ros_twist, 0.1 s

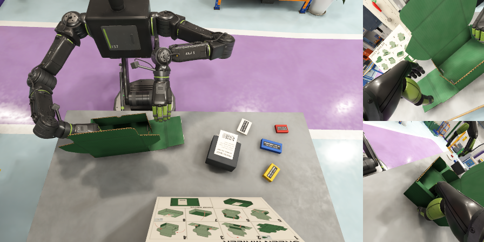R 550 -110 818, 1 2 -100, -26 96 2, 4, tips 16 34 124, 21 54 126, 4 52 124, -13 49 122, -27 51 109. L 492 180 932, 13 -1 -99, -99 6 -13, 67, tips 15 -6 125, 21 -88 125, 4 -88 125, -13 -88 122, -28 -90 109. Base. Camera 922 244 1657, -46 3 -89, 5 100 2

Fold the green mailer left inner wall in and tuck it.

right_twist: {linear: {x: 0.000, y: 0.000, z: 0.000}, angular: {x: 0.00, y: 0.00, z: 0.00}}
right_gripper: {position: 0.000}
right_thumb: {thumb_x: 0.000, thumb_y: 0.000, thumb_z: 0.000}
right_index: {index_x: 0.000, index_y: 0.000, index_z: 0.000}
right_middle: {middle_x: 0.000, middle_y: 0.000, middle_z: 0.000}
right_ring: {ring_x: 0.004, ring_y: -0.021, ring_z: -0.008}
right_little: {little_x: 0.000, little_y: 0.000, little_z: 0.000}
left_twist: {linear: {x: -0.048, y: 0.189, z: -0.099}, angular: {x: -0.01, y: 0.22, z: 0.08}}
left_gripper: {position: 0.067}
left_thumb: {thumb_x: 0.000, thumb_y: 0.000, thumb_z: 0.000}
left_index: {index_x: 0.000, index_y: 0.000, index_z: 0.000}
left_middle: {middle_x: 0.000, middle_y: 0.000, middle_z: 0.000}
left_ring: {ring_x: 0.000, ring_y: 0.000, ring_z: 0.000}
left_little: {little_x: 0.000, little_y: 0.000, little_z: 0.000}
cmd_vel: {linear: {x: 0.000, y: 0.000}, angular: {z: 0.00}}
